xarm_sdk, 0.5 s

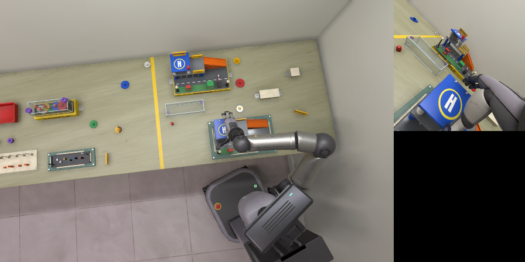R 456 -42 131, 7 10 -99, 94 -35 3, 81, tips 13 -21 97, 17 100 98, 3 100 99, -10 100 96. Base. Camera 325 167 1319, 15 -7 -99, -46 -89 0
arm.set_servo_cartesian([455.7, -41.9, 131.1, 178.5, -6.8, 69.7])
arm.set_gripper_position(850)
arm.move_thumb(12.7, -20.6, 97.3)
arm.move_index(17.4, 99.5, 98.0)
arm.move_middle(3.3, 99.9, 99.3)
arm.move_ring(-10.2, 100.2, 96.4)
base.move(0.0, 0.0, 0.0)

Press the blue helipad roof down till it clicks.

arm.set_servo_cartesian([502.2, -56.8, 144.3, 180.1, -0.8, 69.6])
arm.move_thumb(12.8, -20.4, 97.4)
arm.move_index(17.5, 99.4, 97.3)
arm.move_middle(3.4, 99.9, 99.2)
arm.move_ring(-10.1, 100.4, 96.3)
base.move(0.0, 0.1, 0.0)
